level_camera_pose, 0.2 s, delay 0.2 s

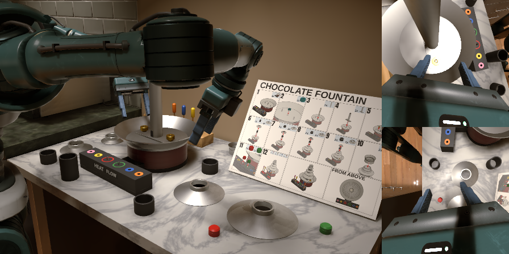R 27 276 764, -38 91 17, 42 1 91, 70. L -177 338 1124, 22 83 -51, -92 0 -40, 70. Base. Camera 487, 0 32 95, 100 -1 0
R507569441462591517542501591070 L456584531522583449408500460070 B500500500

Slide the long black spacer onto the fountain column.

L438583517510579440401500483070
